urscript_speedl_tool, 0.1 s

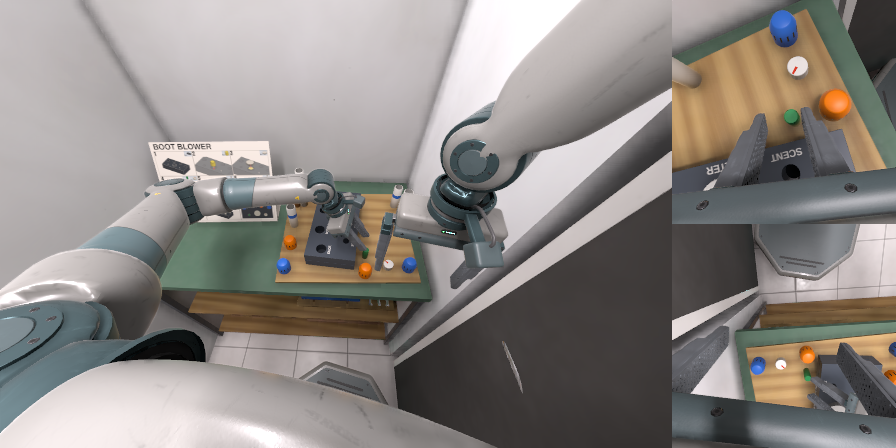R 149 380 193, 0 100 0, -97 0 26, 128. L 90 607 418, 50 87 -4, -25 9 -96, 41. Camera 707, 0 78 63, 100 0 0

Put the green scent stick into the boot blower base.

speedl(in_tool([0.000, 0.000, 0.000, 0.00, 0.00, 0.00]), a=5) # right
rq_move(0) # right
speedl(in_tool([-0.004, 0.005, 0.008, 0.01, 0.05, -0.14]), a=5) # left
rq_move(174) # left
